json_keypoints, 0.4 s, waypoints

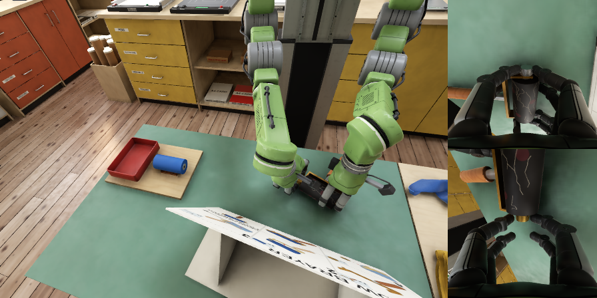R 456 -45 30, -45 27 -85, 75 -41 -52, 25, tips 18 -20 146, 18 21 147, -18 21 147, -18 -21 147. L 514 69 31, 0 0 -100, 85 -53 0, 15, tips 18 22 146, 18 -9 146, -18 -39 146, -18 35 146. Base. Camera 884 -123 603, -65 -20 -73, -21 97 -8
{"right": {"points": [510.3, -76.8, 132.0, 439.2, -35.3, 41.8, 473.2, -53.9, 17.9], "thumb": [18.4, -20.4, 146.4], "index": [18.4, 21.0, 146.7], "middle": [-18.4, 21.0, 146.7], "ring": [-18.4, -21.0, 146.7]}, "left": {"points": [514.3, 69.1, 151.4, 529.3, 59.8, 31.4, 499.2, 78.5, 31.4], "thumb": [18.5, 22.0, 145.6], "index": [18.4, -9.4, 146.2], "middle": [-18.4, -39.4, 146.3], "ring": [-18.4, 35.4, 146.0]}, "base": [0.0, 0.0, 0.000]}

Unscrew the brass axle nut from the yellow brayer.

{"right": {"points": [510.4, -77.4, 131.8, 444.1, -38.0, 38.4, 469.0, -51.1, 21.0], "thumb": [18.4, -14.5, 146.4], "index": [18.4, 13.7, 146.7], "middle": [-18.4, 13.6, 146.6], "ring": [-18.4, -13.6, 146.6]}, "left": {"points": [514.4, 69.2, 151.9, 522.9, 63.9, 31.9, 505.6, 74.7, 31.9], "thumb": [18.5, -7.4, 131.0], "index": [18.4, 28.4, 119.4], "middle": [-18.4, 5.4, 130.3], "ring": [-18.4, -8.1, 128.2]}}
